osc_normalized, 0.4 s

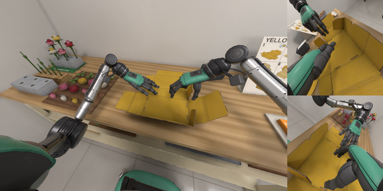R 485 -71 942, -1 3 -100, 0 100 3, 82, tips 15 -1 125, 24 96 126, 6 96 125, -10 40 66, -22 39 59. L 505 147 890, 2 -14 -99, -3 99 -14, 19, tips 56 -104 74, 27 -143 98, 9 -133 119, -18 -148 94, -40 -123 85. Base. Camera 147 22 1274, 66 19 -72, 24 -97 -4

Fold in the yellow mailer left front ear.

[-0.005, 0.138, -0.412, -0.036, -0.002, 0.002, -0.73, 0.000, 0.000, 0.000, 0.000, 0.000, 0.000, 0.000, 0.000, 0.000, 0.007, 0.000, 0.001, 0.000, 0.000, 0.000, -0.357, 0.214, 0.230, 0.086, -0.071, 0.050, 0.40, 0.000, 0.000, 0.000, 0.000, 0.000, 0.000, -0.007, -0.049, -0.051, 0.000, 0.000, 0.000, 0.000, 0.000, 0.000, 0.000, 0.000, 0.000]
